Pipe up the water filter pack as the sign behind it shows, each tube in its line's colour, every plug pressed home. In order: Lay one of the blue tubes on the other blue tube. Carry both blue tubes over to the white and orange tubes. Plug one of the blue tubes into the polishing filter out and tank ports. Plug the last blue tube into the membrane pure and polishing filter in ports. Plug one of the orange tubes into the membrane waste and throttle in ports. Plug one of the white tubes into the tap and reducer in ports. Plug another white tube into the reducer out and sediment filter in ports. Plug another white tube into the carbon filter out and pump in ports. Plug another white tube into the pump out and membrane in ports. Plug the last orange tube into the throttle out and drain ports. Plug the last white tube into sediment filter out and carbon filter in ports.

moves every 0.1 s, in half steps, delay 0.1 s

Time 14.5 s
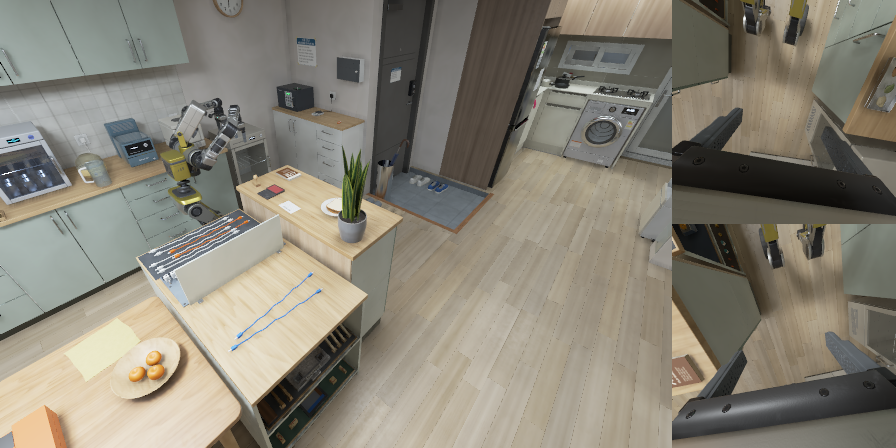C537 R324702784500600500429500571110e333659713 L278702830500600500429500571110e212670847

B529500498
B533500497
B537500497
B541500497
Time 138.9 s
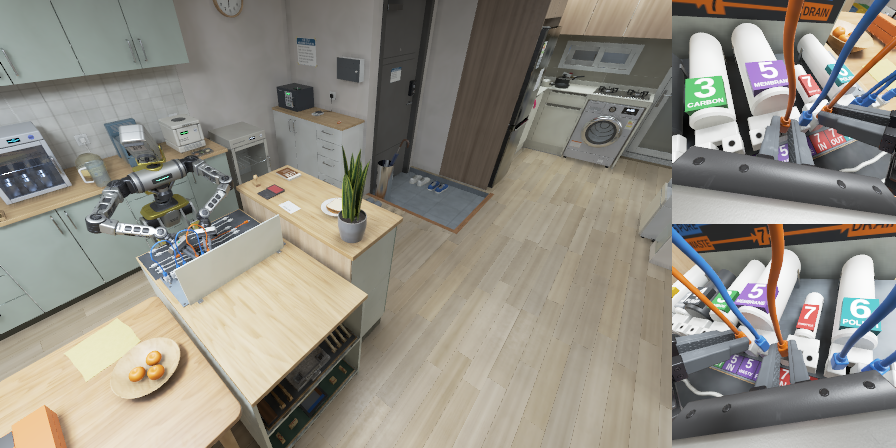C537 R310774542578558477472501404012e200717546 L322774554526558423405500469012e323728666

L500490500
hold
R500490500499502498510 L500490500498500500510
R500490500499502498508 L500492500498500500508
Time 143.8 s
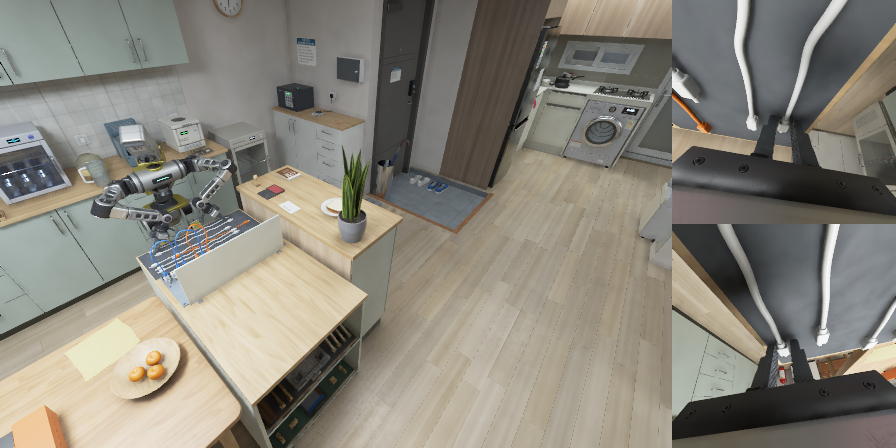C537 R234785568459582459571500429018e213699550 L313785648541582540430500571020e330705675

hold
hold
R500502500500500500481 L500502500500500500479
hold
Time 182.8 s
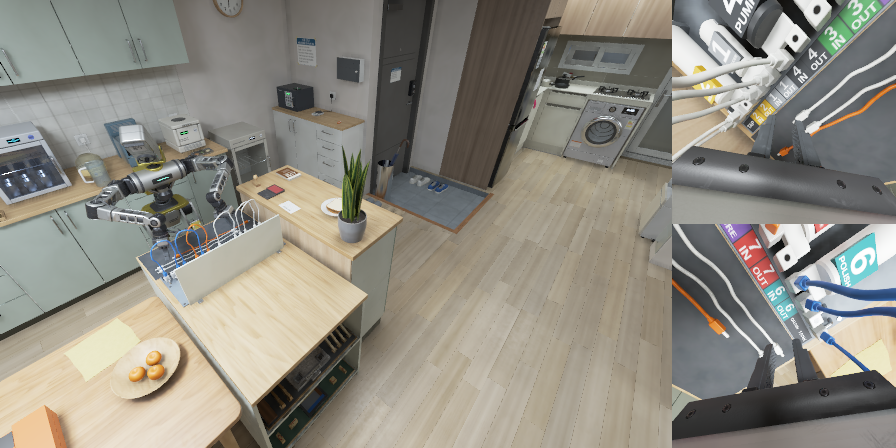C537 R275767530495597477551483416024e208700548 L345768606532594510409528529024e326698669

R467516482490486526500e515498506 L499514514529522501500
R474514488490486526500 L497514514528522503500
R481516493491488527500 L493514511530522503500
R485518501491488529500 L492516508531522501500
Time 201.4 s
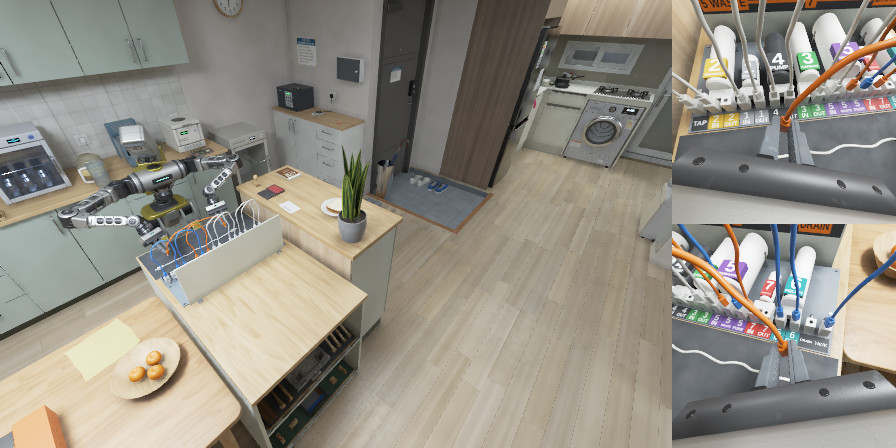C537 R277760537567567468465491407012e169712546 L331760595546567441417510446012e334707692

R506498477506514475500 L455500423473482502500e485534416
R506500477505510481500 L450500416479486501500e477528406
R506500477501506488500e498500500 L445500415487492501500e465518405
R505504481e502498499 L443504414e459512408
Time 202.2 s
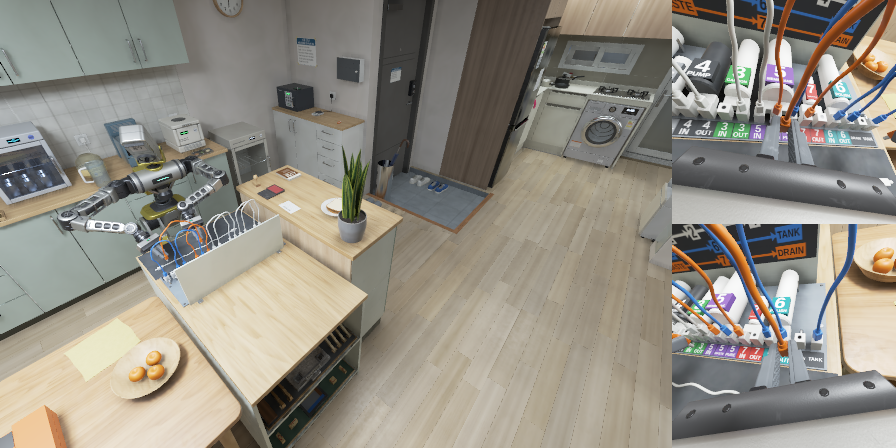C537 R279762528574557464457500410012e168715547 L307762559552558437423500436012e317716653

R510512478 L449512412
R517516473 L462514411
R534524461 L498522421
R546526456 L532528438
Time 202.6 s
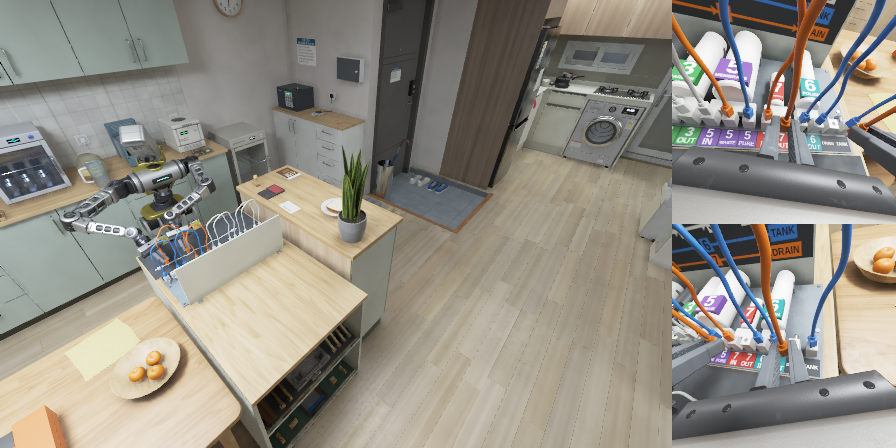C537 R283765521574557465457500410012e173716546 L300765540552558437423500436012e300721640

R532518471 L533520467
R511506490 L515506489
hold
hold
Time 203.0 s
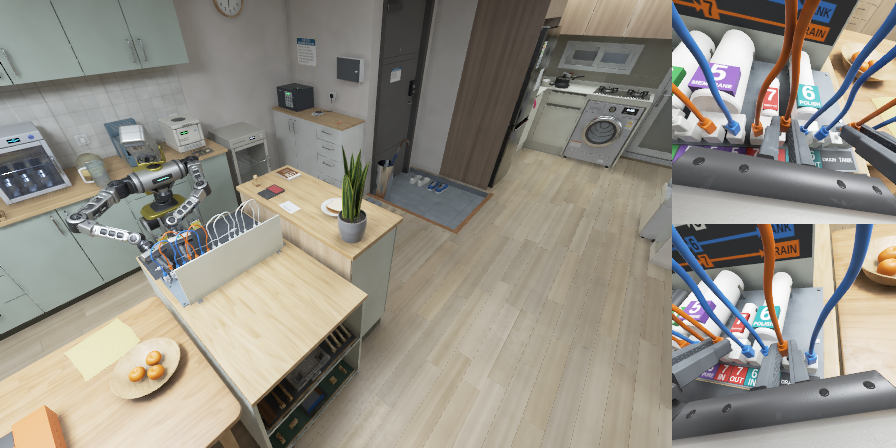C537 R287768517574557465457500410012e177717545 L304768536552558437423500437012e297722638

hold
hold
hold
hold
R500508500 L500506502
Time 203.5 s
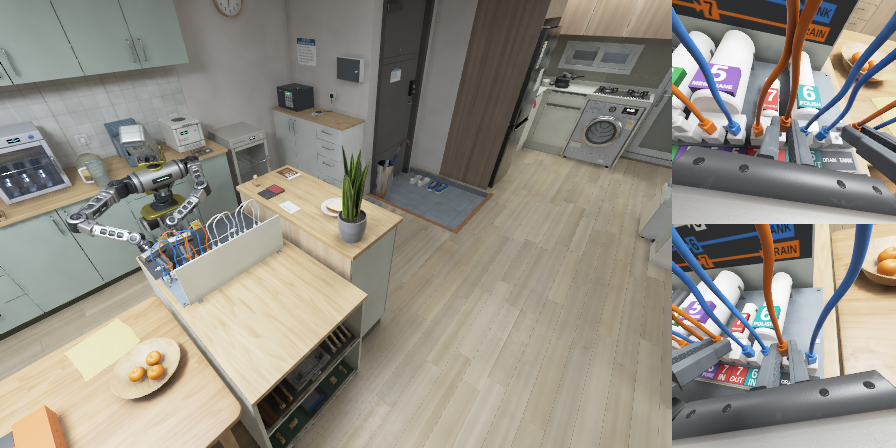C537 R287768517574557465457500410012e177717545 L304768536552558437423500437012e297722638

R499514498502502500500 L500512502500500498500
R499516498 L500516500
R500514500e506502499 L500516500
R500516500e506502499 L500516500
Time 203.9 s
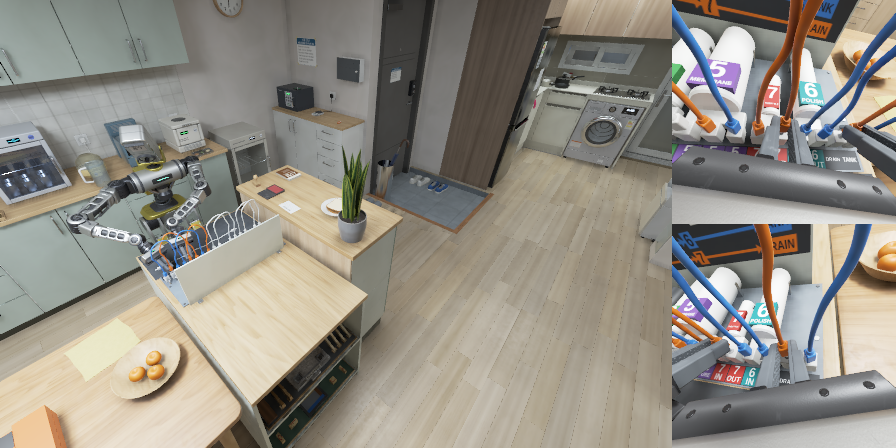C537 R287771517574558464456501410012e178718545 L304771536552557437423501437012e297724638

R500520500 L500520500
R500534500501500504500 L500530500503500503500
R500544498504500507500 L500542500507500506500
R500550498506500510500 L502546499506500508500
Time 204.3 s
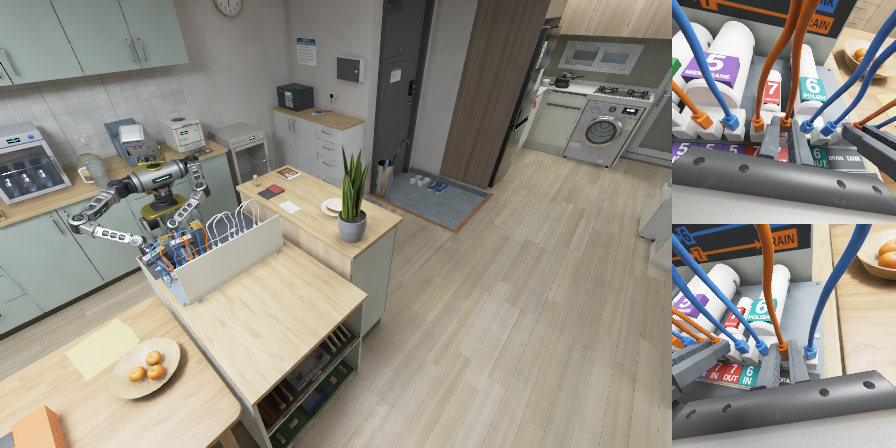C537 R287772517574557464456500410012e179719545 L304773536552557437423500437012e295726637

R500558498506500510500 L502554499508500508500
R500556498506500510500 L500548498
R500552498 L500550498
R506510493502500500500 L506510493502500500500
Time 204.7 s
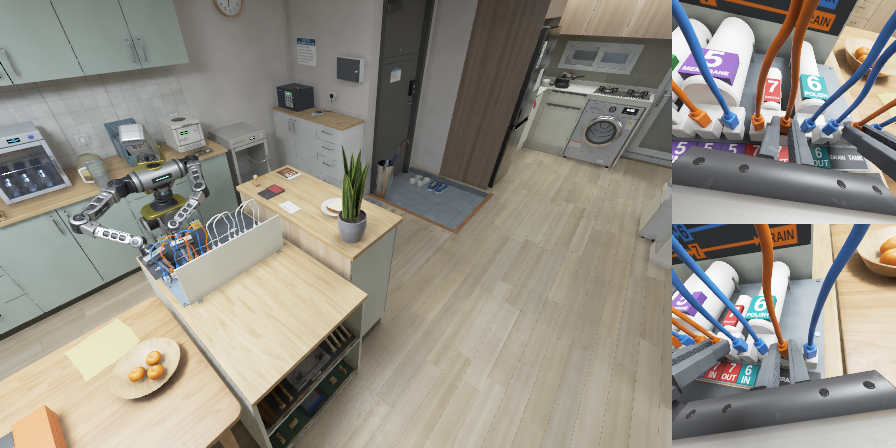C537 R287774517574557464456500410012e179720545 L304774536552557437423500437012e294727637

hold
R506510493
L506510493
hold
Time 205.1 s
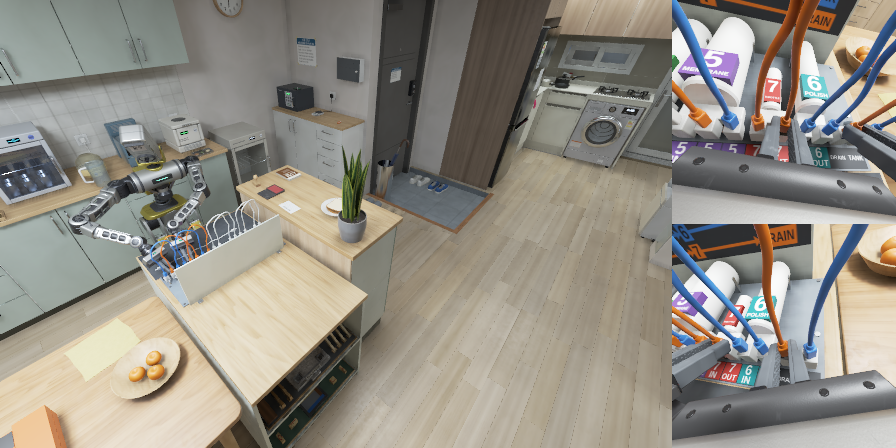C537 R287774517574557465457500410012e179720545 L304774536552557437423501437012e295726637

R506512493
R506522493501500504500 L506522493501500502500
R506536493502500507500 L506536491504500507500
R506546491504500507500 L506548491506500508500
R506556491506500510500 L506558491508502510500
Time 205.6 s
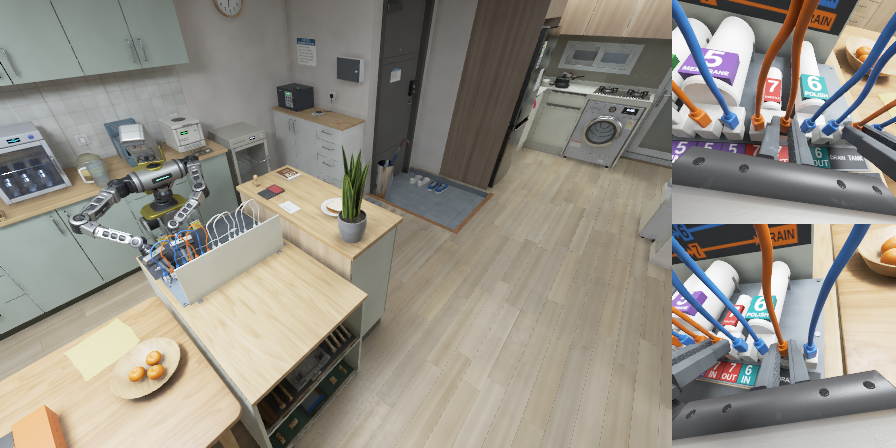C537 R287774517574558465457500410012e180720545 L304774536552557437423501436012e294727637

R506512491502500500500 L506512491502500500500
hold
hold
hold
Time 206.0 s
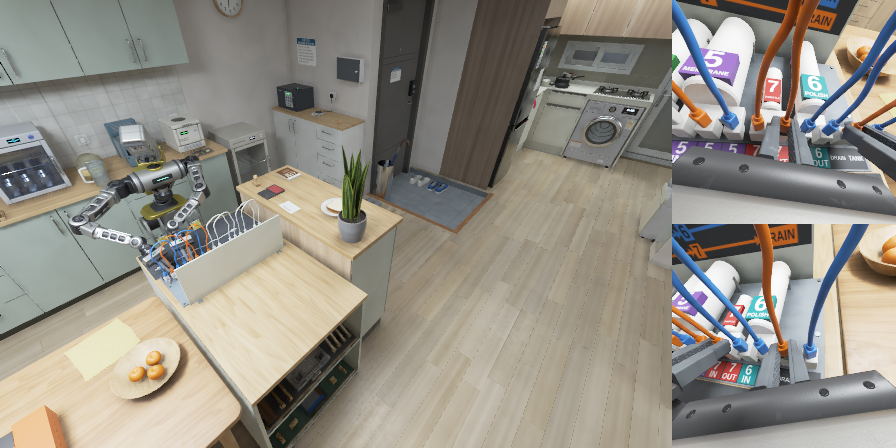C537 R287774517574558465457501410012e179720545 L304774536553558437423501436012e295726637

L506512491
hold
R506514491 L506514491
R506516491500502502500 L508518492499502504500
R508514492 L508514492
R508506492 L508506492
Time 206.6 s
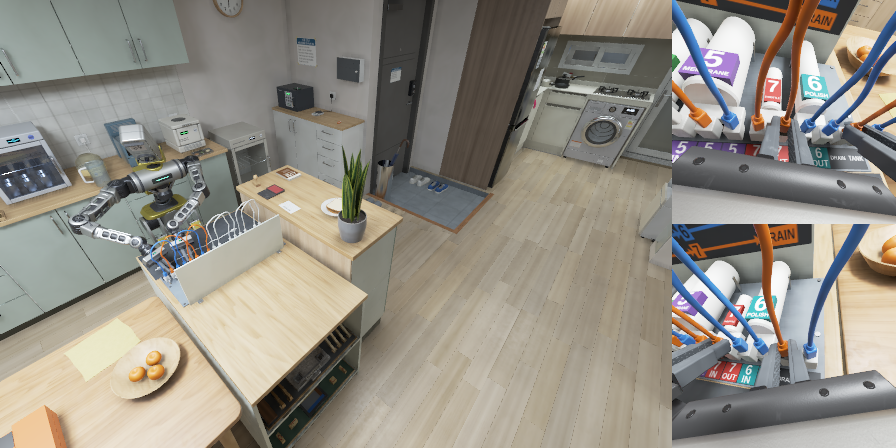C537 R287774517574558465457500410012e179720545 L304774536552558437423500437012e295726637

R506502491 L506504491
L506502491
hold
hold
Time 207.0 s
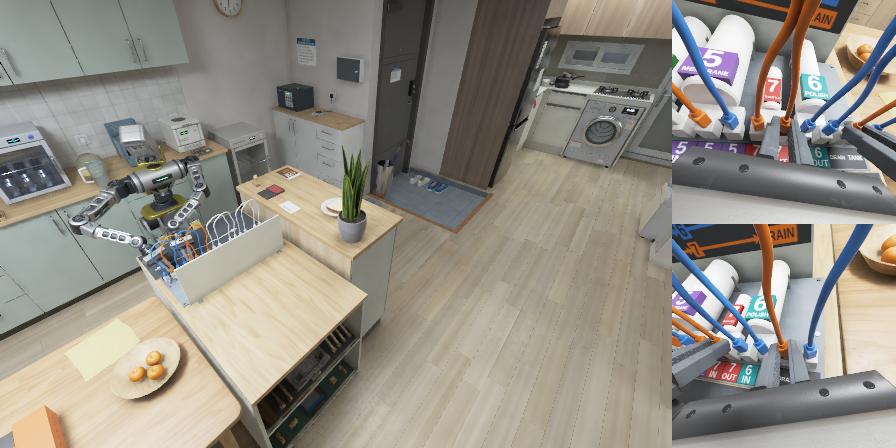C537 R287774517573559465457500410012e179720545 L304774536551559438423500437012e295726637

R506502491498502500510 L506502491496502499510
R506502491498502500508 L506502491496502499508
L506504493498500500500
hold
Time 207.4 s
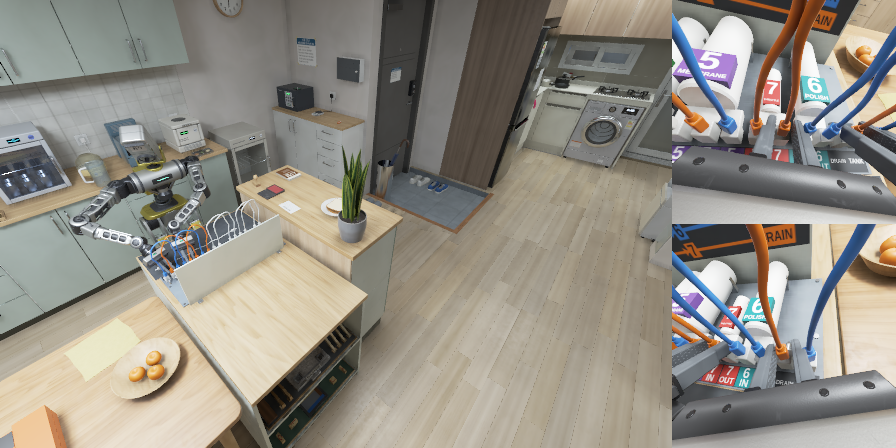C537 R288774516573558464456500410020e180720545 L305774534551558437422500437020e295726637

R495496503 L497496505
R479484509500498502500 L486484517502502500500
R465472516499494506500 L475470529508506500500
R467472517496490517500e475460500 L475472529518512500500
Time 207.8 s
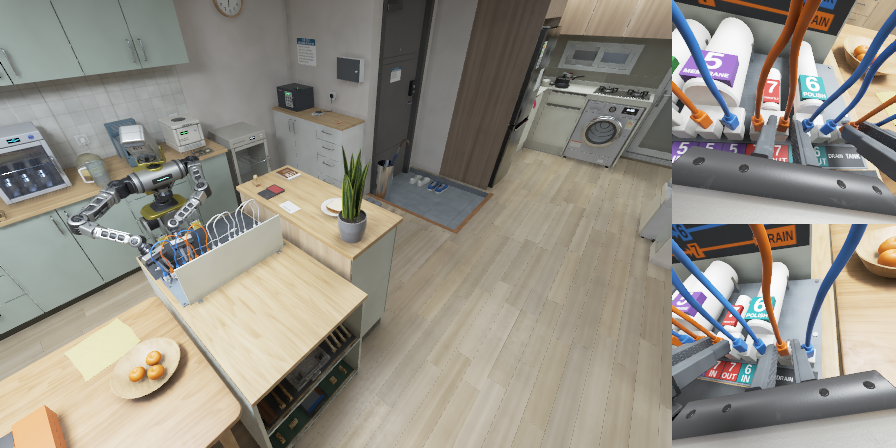C537 R284771518572559465458498409020e175718545 L302771538550560437421501439020e299724639

R474482514495484528500e497454497 L484484525527518498500
R481490512495482530500 L495492528531520499500
R481494510495482530500 L505494532531520499500
R483496510494482532500 L513494538531520499500
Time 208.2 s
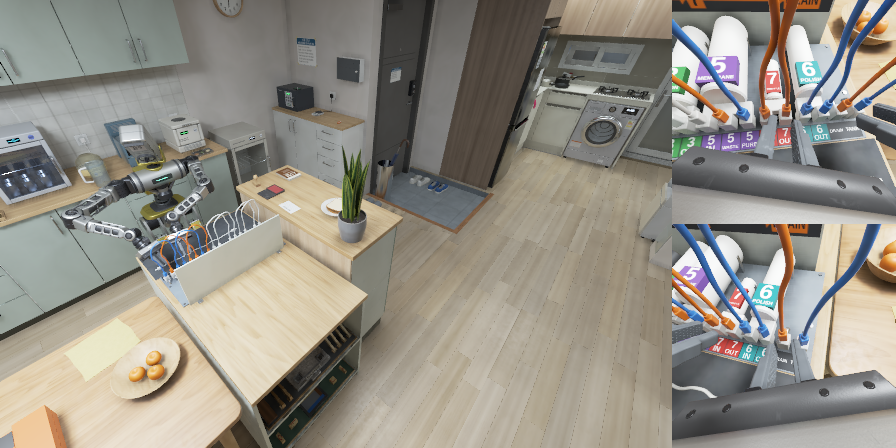C537 R279768521563572471471487405020e175710545 L301768544542572445413514452020e303718641

R486496509494480532500 L520496546533520500504
R486498507494480532500 L528496554533522500500
R486496507494482532500 L535498560531522499500
R486498505495482530500 L542498564531520499500
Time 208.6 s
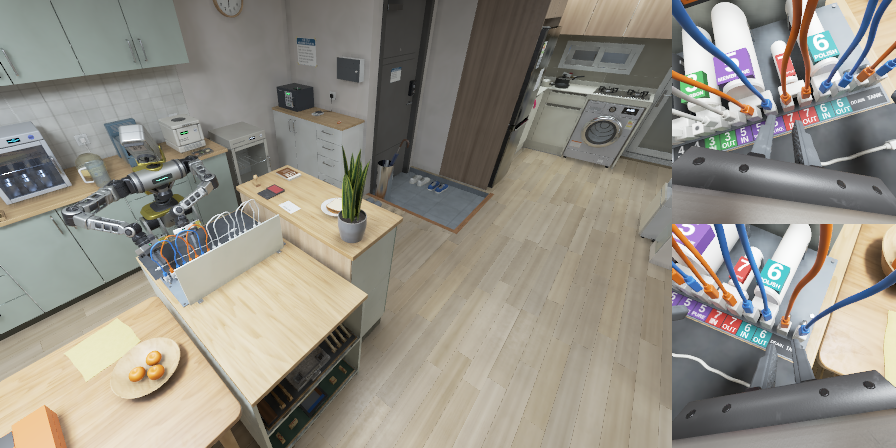C537 R276767522548584476488479403020e179706545 L306767555535583457407524471024e311714647

R486500505495482530500 L543500568531520499500
R486500505494482532500 L547500571531520499500
R488500507494482532500e534478502 L552502574533520500500
R488500507495482530500 L553502577533520500500
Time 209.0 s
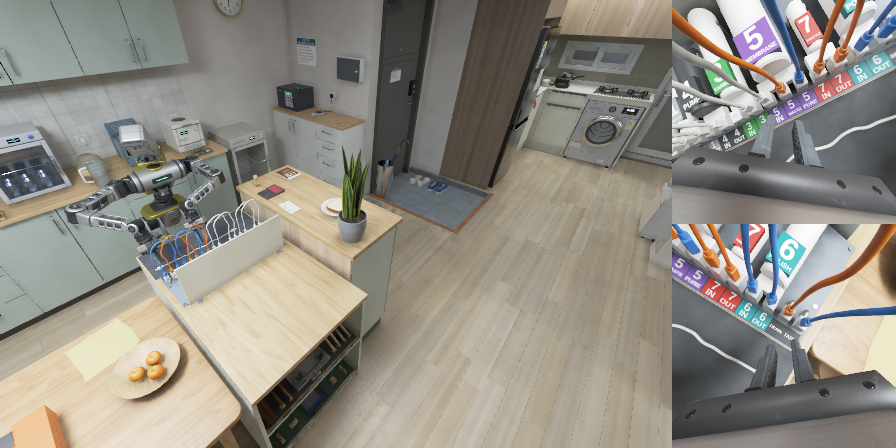C537 R273767524530593478508475404020e186702545 L317767571530591473405529492024e318711655

R486502507493482529500 L551502578531522499500
R486504507493482529500 L549504578531522499500
R486504507494482532504 L549506578533520500500
R486506509494482532500 L546506575533520500500
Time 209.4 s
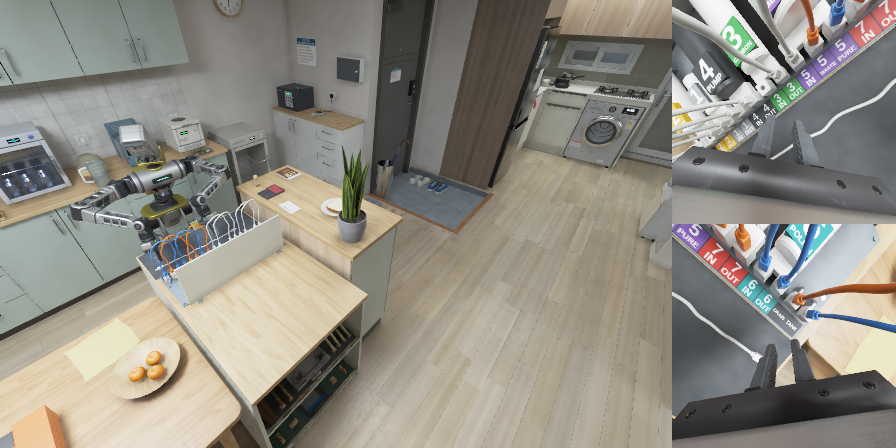C537 R270767525512597477527474407025e193699545 L328768588528596490405529514024e324708664

R486508509495482530500 L544508572531520499500
R486508509495482530500 L539510567531520499500
R486510509495482530500 L534510562531520499500
R487514509492482531500 L528512554532520497500
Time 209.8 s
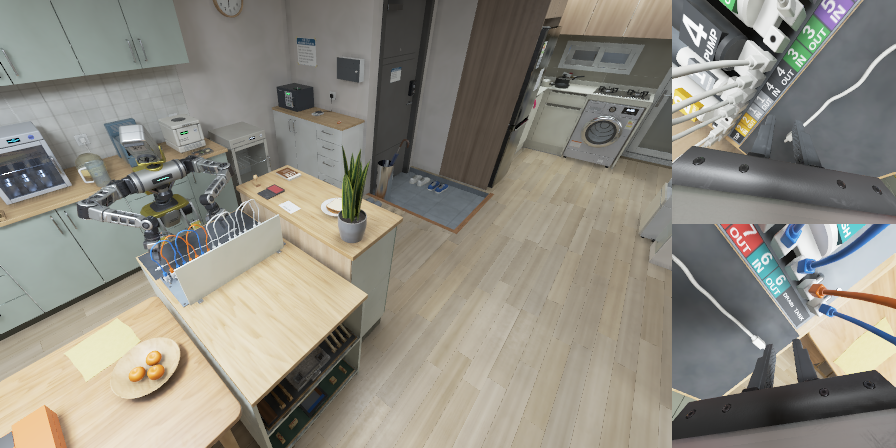C537 R266769527494596474545479413024e200698547 L336769602528596508409524535024e327708669

R487516511492482531500 L523514549532520497500
R487516511495482530500 L515516541533522500500
R487516511495482530500 L507516532533522500500
R487518511495480530500 L496518524531520499500
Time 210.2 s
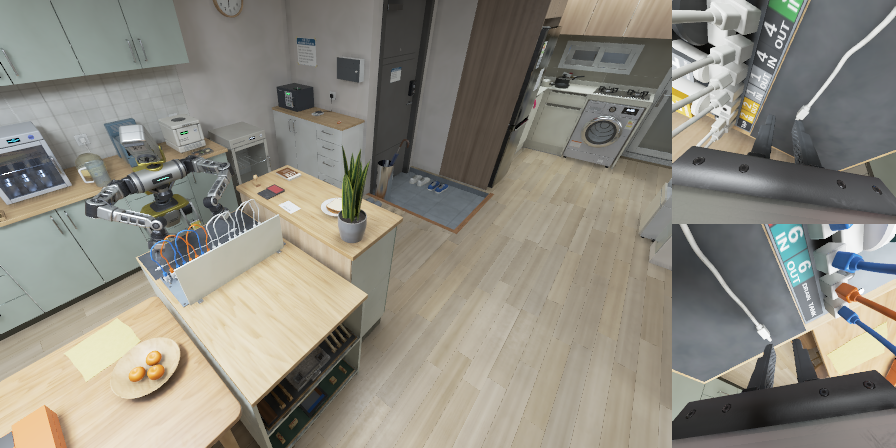C537 R264772530476591467560488421024e209698549 L340773611532591526417514554024e326708668

R487518511495480530500 L492520517531520499500
R487520511494482532500 L489520512531520499500
R489518510493484527500 L489516510527518498500
R492510506496490516500 L492510506517512498500
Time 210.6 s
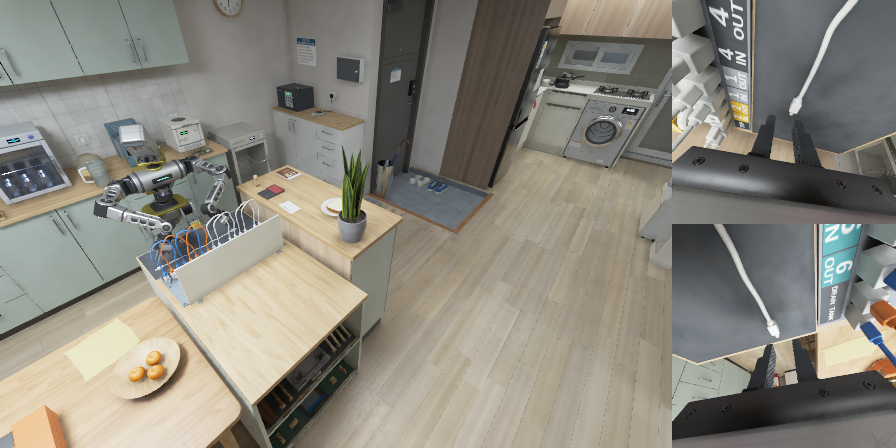C537 R261776532462583459572499431024e217700552 L338777615538583541426501567024e323710661

R497502503
hold
hold
L495506505498498500496
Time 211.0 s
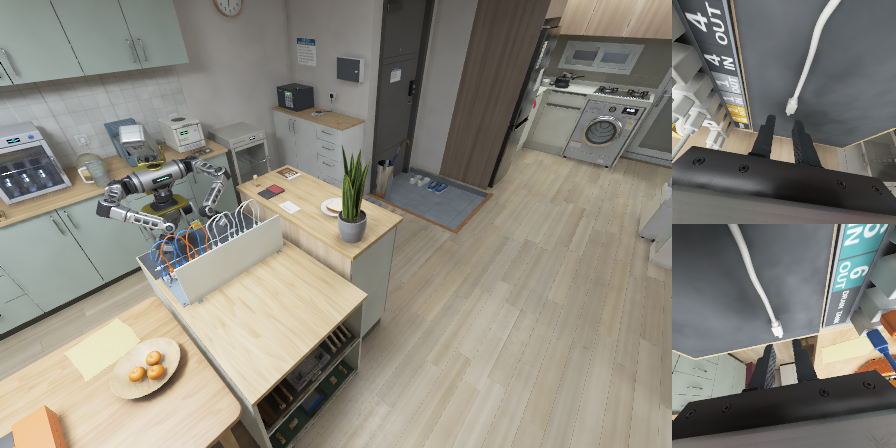C537 R261777533460582458573501432024e217701552 L338777615539582542427499569024e322711660

R500504500500500500496 L489512510
R495522505 L494522509
R492540508 L499530504
R494542507 L500532500
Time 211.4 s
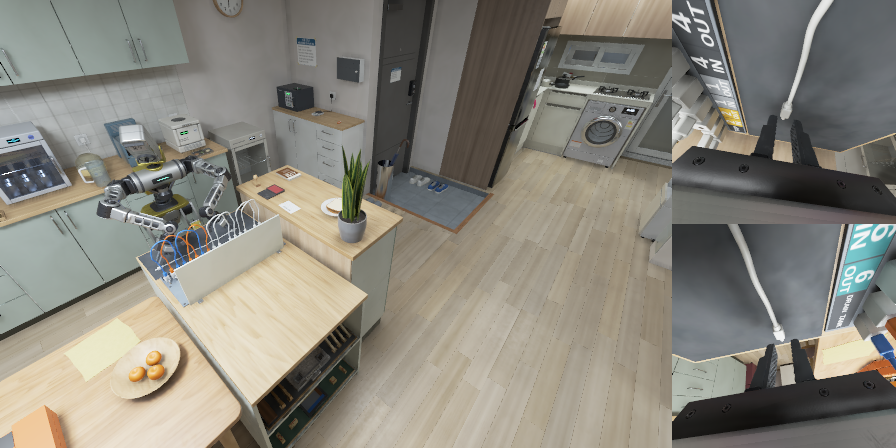C537 R260781534460582458573501432020e218703552 L337782616539582542427500568020e323713661

R500532502 L498528500
R500518500 L500518500
R500508500 L500508500
hold
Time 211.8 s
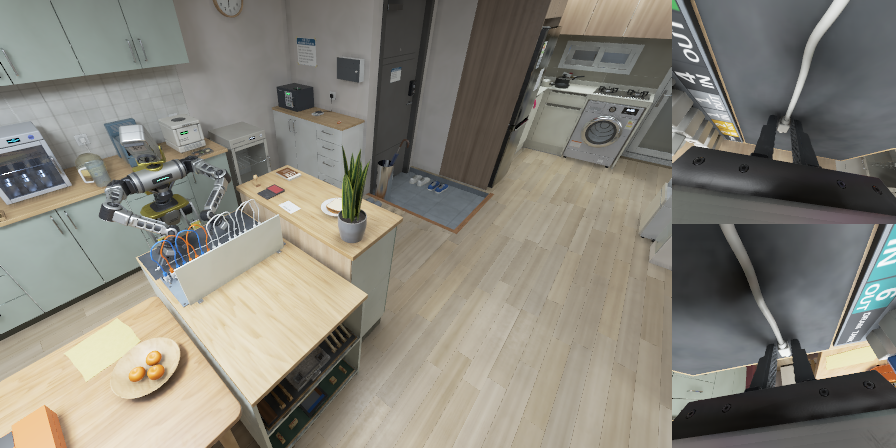C537 R260786534460582458573501432020e219705552 L336786616539582542427500568020e322715661

R500502500500500498500 L500502500
R500502500500500498479 L500502500500500500480
hold
hold
hold
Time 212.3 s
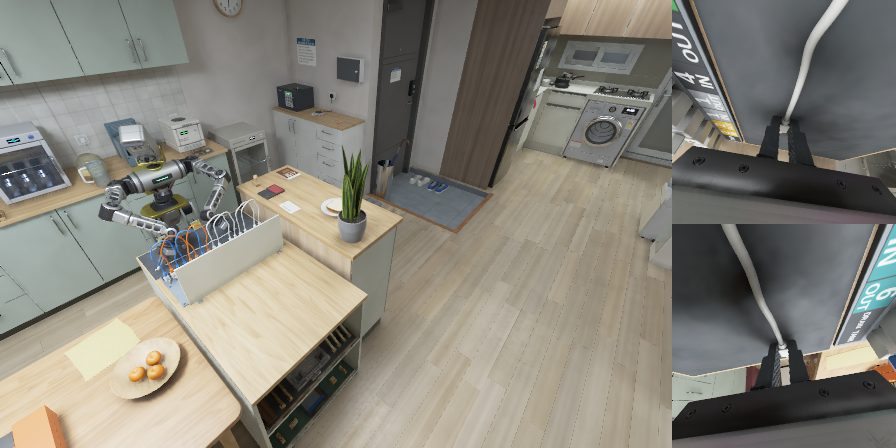C537 R260786534461582458573500432012e218705552 L336786616539582542427500568012e322715660

R502500499500502498500 L500498500
R502482500502506490500e490478498 L502482500489494502500
R504462501503512480500e469466491 L504462501479486501500
R503450503504518474500e454470485 L504452501473480500500
R504456501505520470500 L504454499469478499500
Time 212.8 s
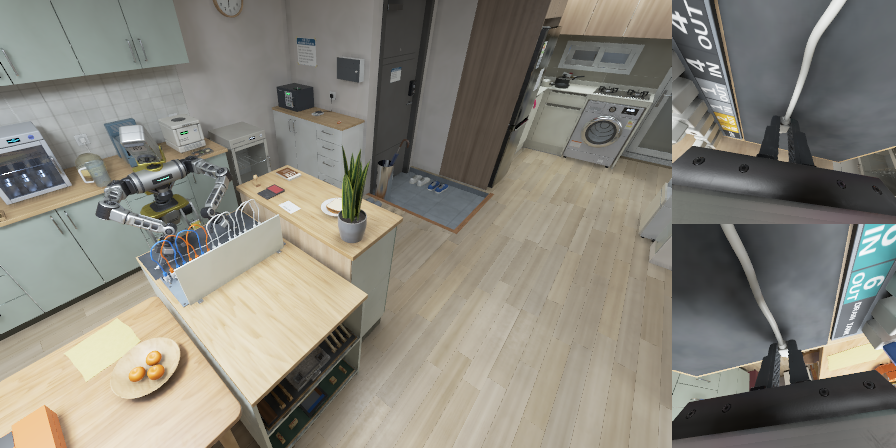C537 R260780534467586462568494427012e213700550 L337780617536586536422507563012e326711666

R506462501505520470500 L504460499469478501500
R506464501505518470500 L506466501469478501500
R508470502506518468500 L506472499469478501500
R508478502506520468500 L506478499469480501500
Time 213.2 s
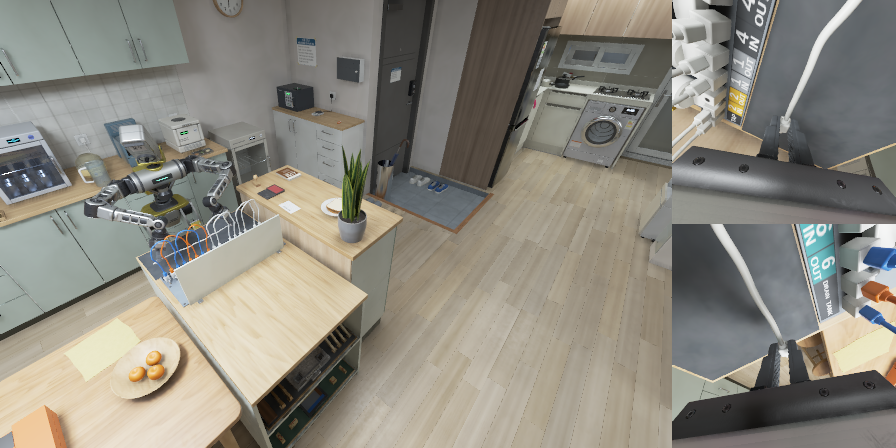C537 R261772534482593469554483418012e202697547 L338772616531593520413519546012e330707677

R512482503505520470500 L508482500469480499500
R513484505505520470500 L508484500467478498500
R517486508505518470500 L508486500467478500500
R518486509505518470500 L510486500469478501500
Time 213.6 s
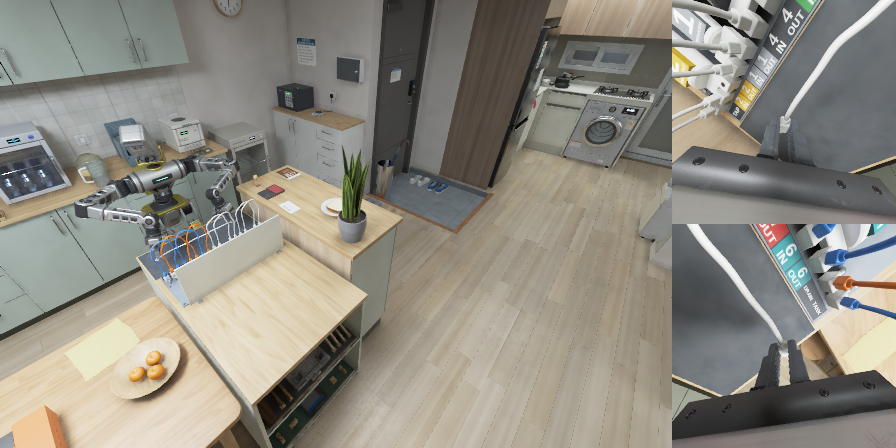C537 R264768535500597474536476410012e193697546 L339768616530595502407528525012e333707688

R520486509506520468500 L513488499469478501500
R522488511506520468500 L511488498469478501500
R525490514504518468500 L511488498469478499500
R527490515505518470500 L511490498469480499500
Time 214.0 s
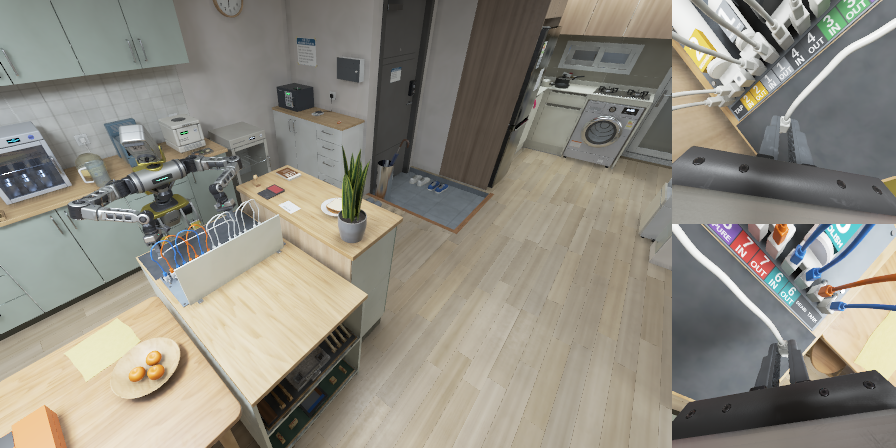C537 R269765538519595476517472405012e187699545 L342765616530594484405531503012e335708697

R529490517505520470500 L513490499467480500500e501506546
R532490520506520468500 L513490499467478500500e500502543
R536492523506518468500 L513492499469478501500e499506539
R538492523506518468500e498504500 L513492497469480501500e499514537
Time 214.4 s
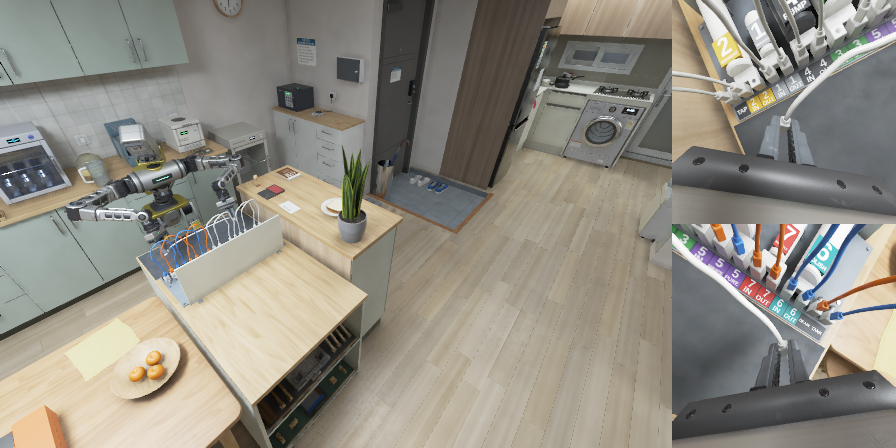C537 R275763542537589475497474403012e185701545 L344763616534588467406529480012e335709706

R539492524505520470500 L515492497469480501500
R541492526505520470500 L515492499469478501500
R544496531506520468500 L515494499467478498500
R547494534504520468500 L515494497467478498500
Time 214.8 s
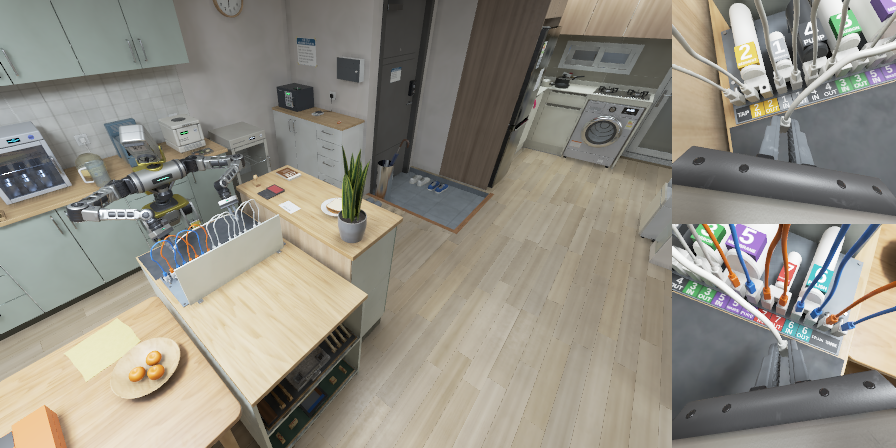C537 R284762547553580471477481405012e188703545 L347761615540579454411521459012e334713713

R552494539506518468500 L515496497469478501500
R556496540506518468500 L515498499469478501500
R561498546505520470500e562530507 L517498498467480500500
R568498551505520470500e575530512 L519498498469480499500
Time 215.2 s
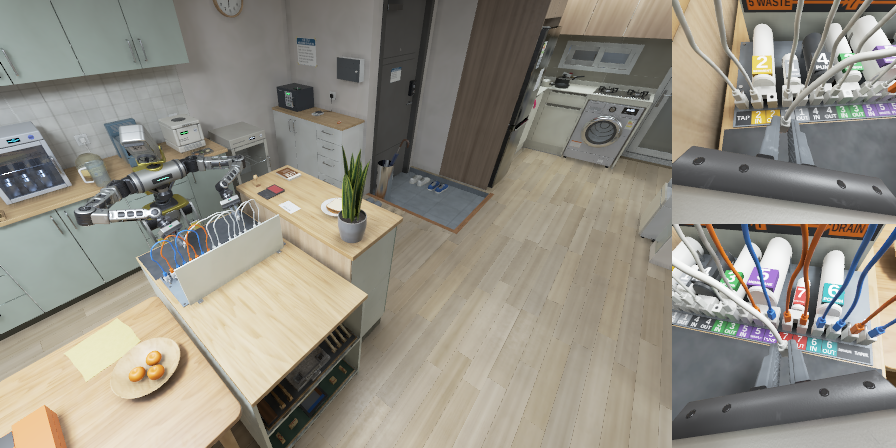C537 R296761556565567465461491408012e198709545 L350760615549567443419509442012e333718718

R575498555504514476500e584530520 L519500496477484501500e497510503
R581502557502508484500e591526530 L520502493485490501500e499510498
R585506558502504492500e595518540 L523506491e500510492
R589510559e593514547 L525510490498498500500e502506490
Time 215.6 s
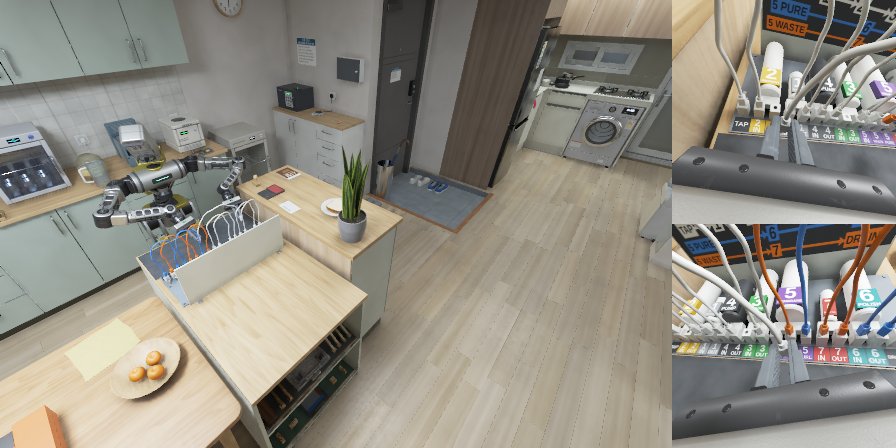C537 R313761568571558460452500412012e218714551 L355761614555558439426500433012e332720718

R590514555e592516555 L528514486
R589520542e579518556 L534520479
R581526505e553518544 L546526464
R565530470 L550530455
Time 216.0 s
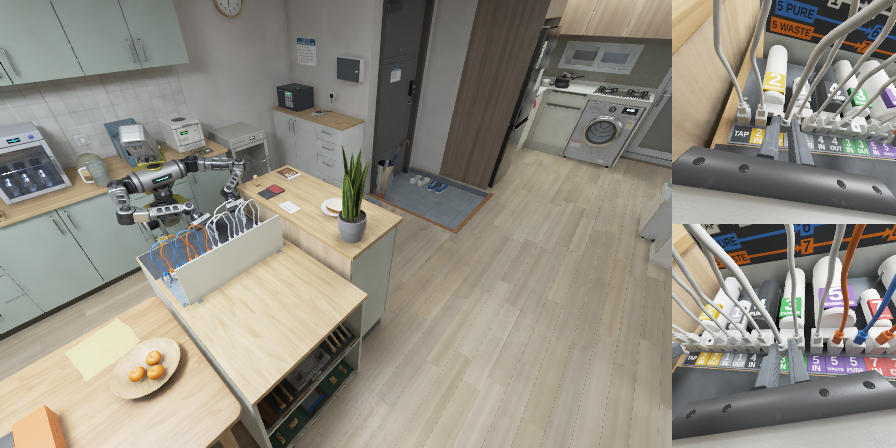C537 R333764578571558460451500413012e235718562 L362764610555558439426500433012e333722713

R537520468 L534520469
R512506486 L511506488
L500498500
hold
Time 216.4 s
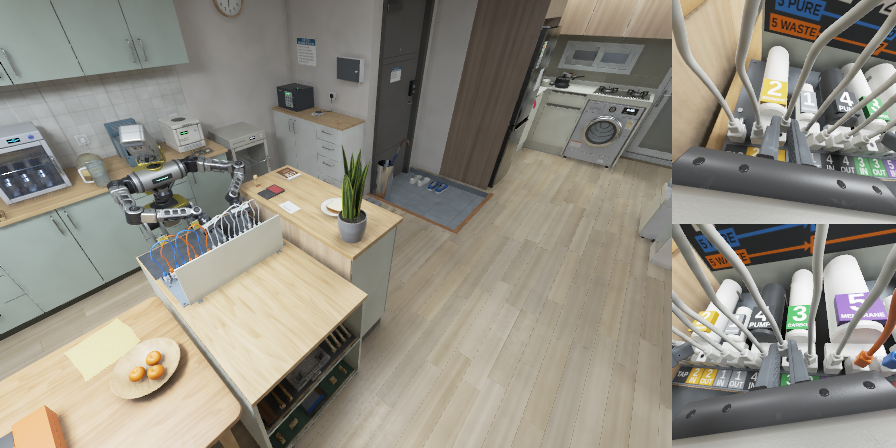C537 R339768573572558461452500413012e237719564 L368768604555558439426500433012e334723708

R499502498
hold
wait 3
R498506500498500500500 L500504500
R498514501 L500510500500500498500
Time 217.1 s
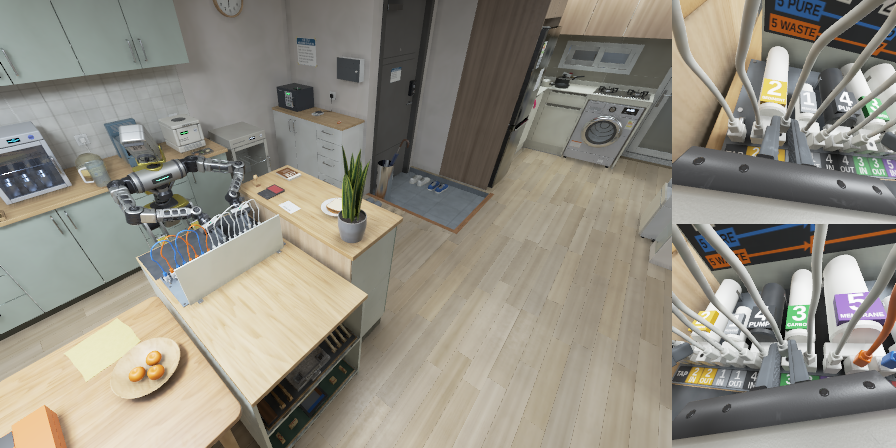C537 R339768573572558461452500413012e236720564 L368768604555558439426500433012e333723709

R498516501 L500514498
R500514502 L500516500
R500516500 L500518500
R500522500 L500520500
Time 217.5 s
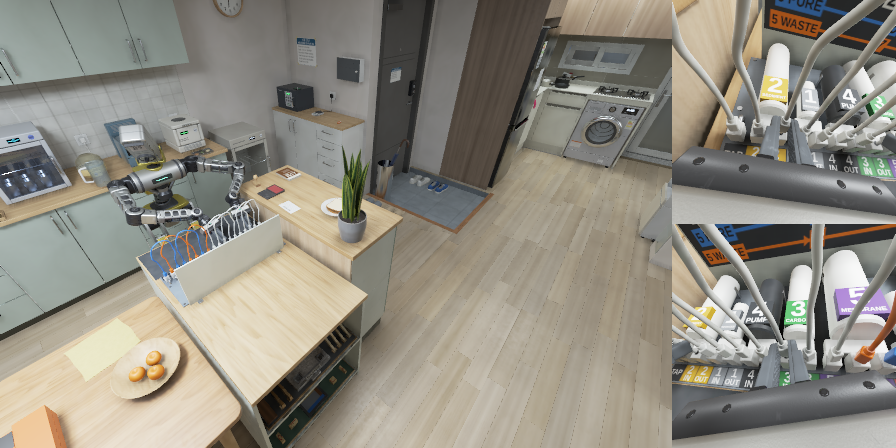C537 R339771573572557460452500412012e237722565 L368771604555557440426500433012e333725708

R499532498501500502500 L500530500501500502500
R500544498504500507500 L502544500505500505500
R500550498506500510500 L502552499508500508500
R500558498507500512500 L502556499510500509500
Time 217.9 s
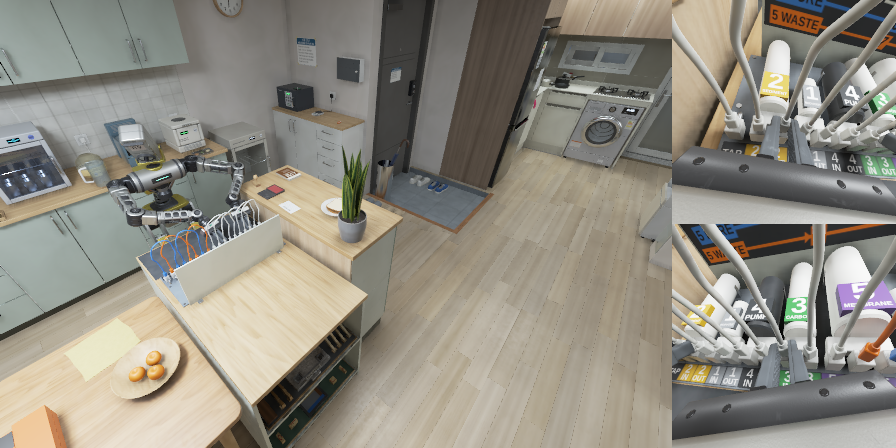C537 R339773573573556460452500412012e237724565 L368772604556556439426500433012e333727707

R500560498 L502558499
L502558500508500510500
R500552498
L502556499
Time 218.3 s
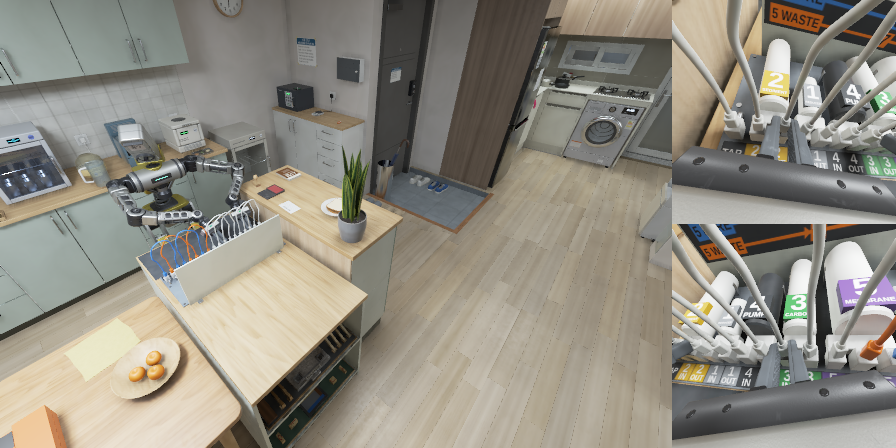C537 R339774573572556461452501412012e237725565 L368773604556557439426500433012e333727707

hold
hold
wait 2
R500556498 L502554499
R500558498507500514500 L502556499
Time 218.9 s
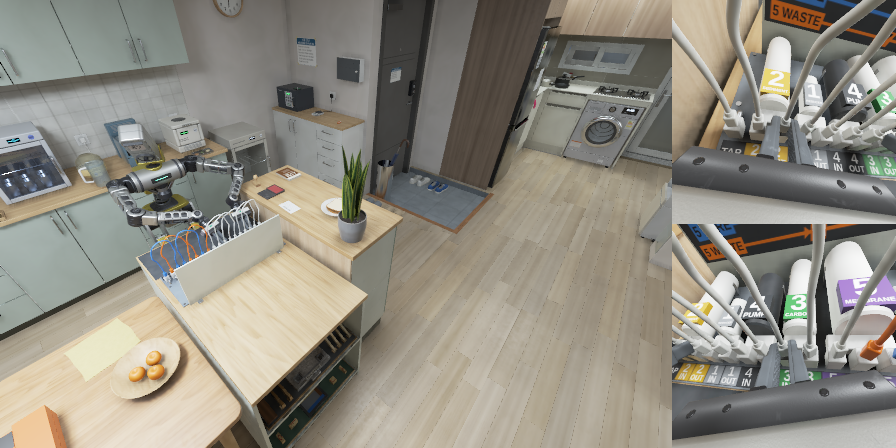C537 R339774573573556461452501412012e237725565 L368774604555557439426500433012e333727707

R500560498
R500556498 L502552499
R500540498504500509500e503500503 L500536498506502508500
R499524498502500507500 L500518498505502505500e502492500
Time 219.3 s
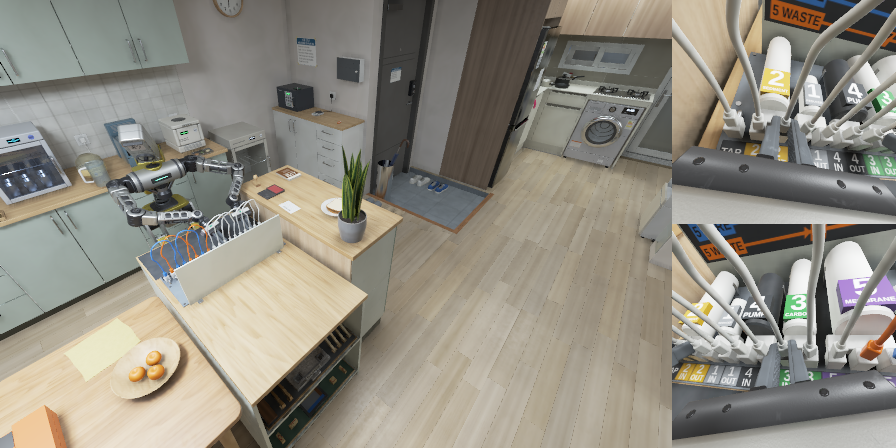C537 R339774573573556461452501412012e237724565 L368774604555557439426500433012e333727707

R499508498501500504500 L500502500501500502500e502488500
R499494498499500504500 L500490500500500500500
R499492498 L500488500
hold
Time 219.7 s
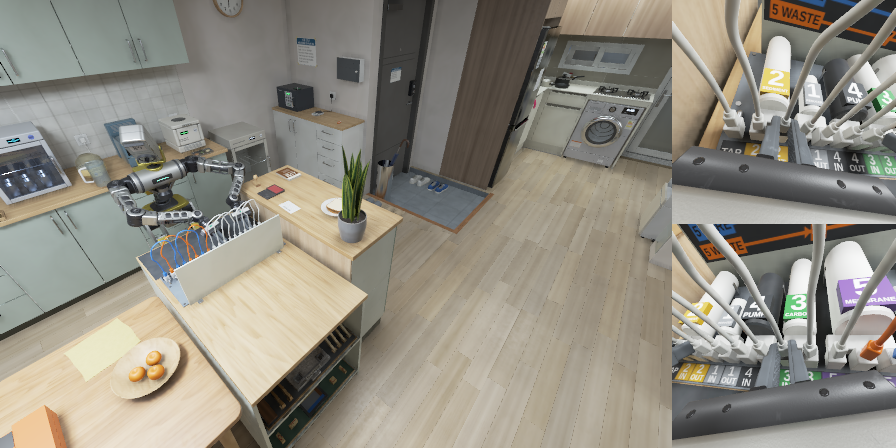C537 R339774573572557461452500412012e237722565 L368774604555558439426500433012e333726708

R499492498498502500500 L500486500
hold
hold
R498498500 L500508500500500500500
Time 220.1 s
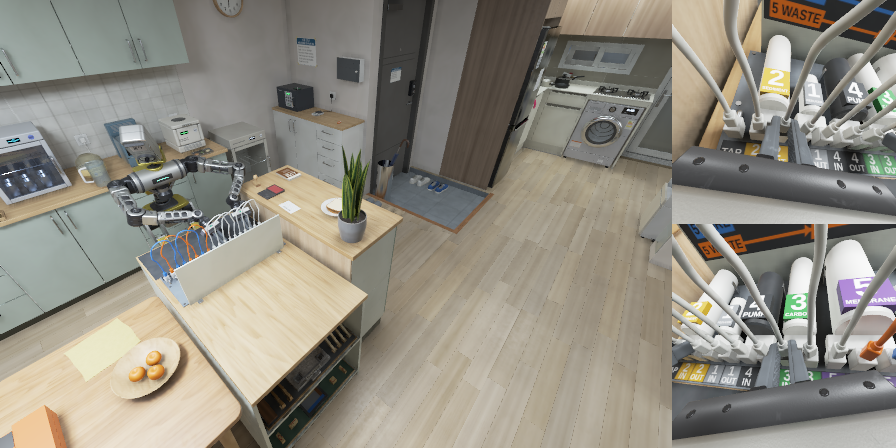C537 R339774573572558461452500412012e237722565 L368774604555558440426500433012e333725708

R498504500 L500528500501500502500
L502546500505500505500
R500506500500500502500 L502560500506500508500
L502562500508500508500
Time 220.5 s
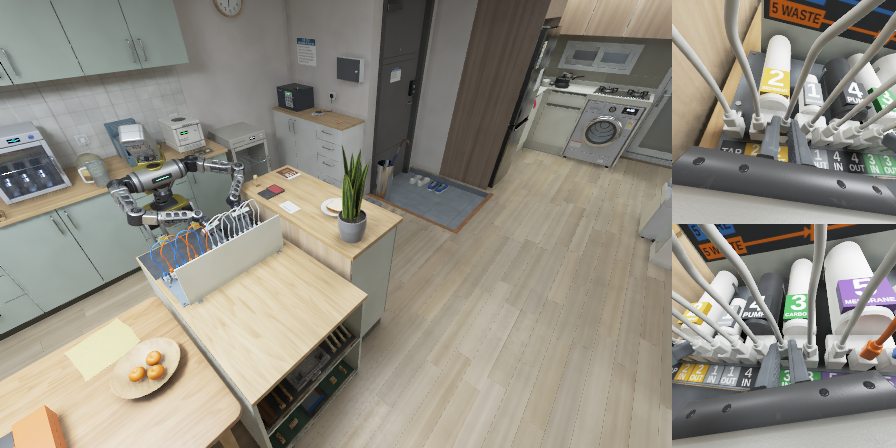C537 R339774573572557460452500413012e237723565 L368774604554558440426500433012e333726707

R500506500 L502560500
L502542500505500505500
L500522500501500502500
L500506500500500500500e501494502
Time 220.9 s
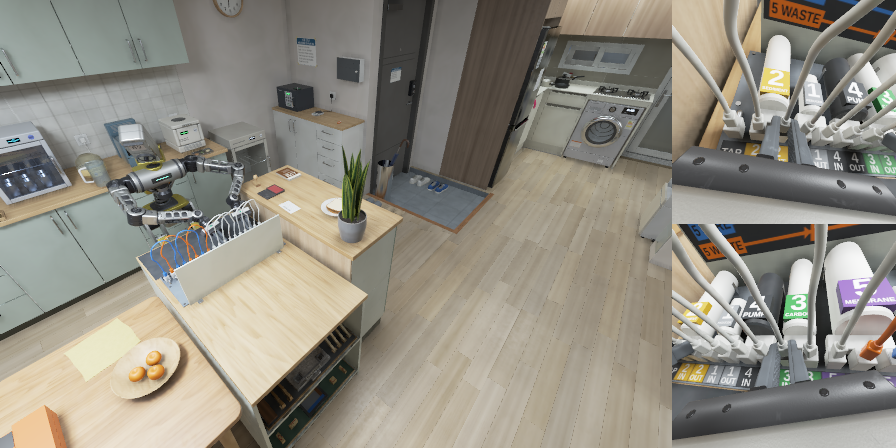C537 R339774573572557460452500412012e237723565 L368774604554558439426500433012e333727708

L500492500498500500500
L500490498
hold
hold
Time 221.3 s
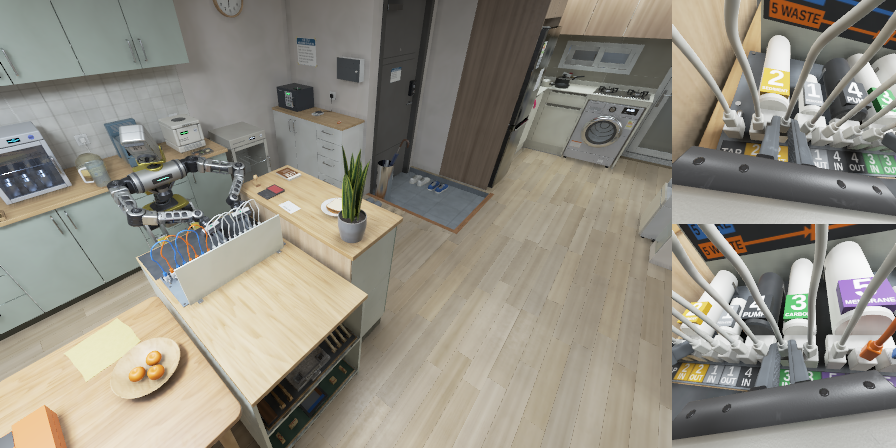C537 R339774573572557460452500412012e237723565 L368774604554558439426500433012e333725708

R499506498500500500510 L500490500499500498510
R499506498500500500508 L500490500499500498508
hold
hold
